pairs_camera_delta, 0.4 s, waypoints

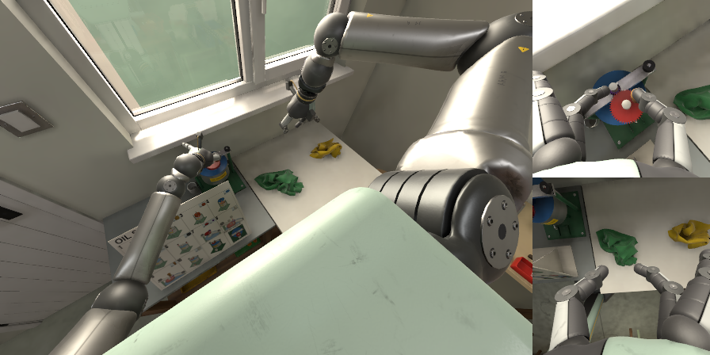R 97 -189 664, -13 35 93, 85 -45 29, 37, tips 0 -28 145, 23 102 129, 0 26 146, -23 102 129. L -249 -103 763, -5 -30 95, 98 15 9, 32, tips 0 26 144, 23 -101 130, 0 -24 147, -23 -98 133. Base. Camera 844, 0 -55 -84

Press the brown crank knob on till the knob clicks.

R: position x=-1 y=+0 z=+1 rotation rx=+0.0 ry=+0.0 rz=+0.0 grip=-1 thumb thumb_x=+0 thumb_y=+0 thumb_z=+0 index index_x=+0 index_y=+0 index_z=+0 middle middle_x=+0 middle_y=+0 middle_z=+0 ring ring_x=+0 ring_y=-1 ring_z=+0 | L: position x=-2 y=+7 z=+10 rotation rx=-0.6 ry=-0.2 rz=+0.1 grip=+1 thumb thumb_x=+0 thumb_y=+1 thumb_z=+0 index index_x=+0 index_y=-2 index_z=-1 middle middle_x=+0 middle_y=-1 middle_z=+0 ring ring_x=+0 ring_y=-4 ring_z=-4 | base forward=+0 left=+0 turn_left=+0.0
